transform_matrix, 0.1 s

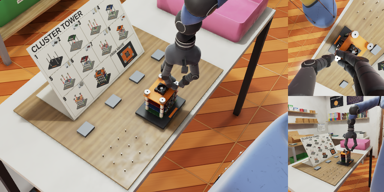R 528 -97 134, 3 3 -100, 62 78 4, 4, tips 0 -14 178, 15 9 178, -15 16 179. Camera -79 463 1088, 51 -35 -78, -57 -82 0
matrix: -0.782 0.622 0.026 0.528 0.623 0.782 0.035 -0.097 0.001 0.043 -0.999 0.134; gripper: 0.004; thumb: 0.000 -0.014 0.178; index: 0.015 0.009 0.178; middle: -0.015 0.016 0.179

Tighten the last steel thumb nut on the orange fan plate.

matrix: -0.778 0.628 0.027 0.530 0.629 0.777 0.035 -0.098 0.002 0.044 -0.999 0.135; gripper: 0.000; thumb: 0.000 -0.007 0.175; index: 0.015 0.005 0.176; middle: -0.015 0.008 0.177
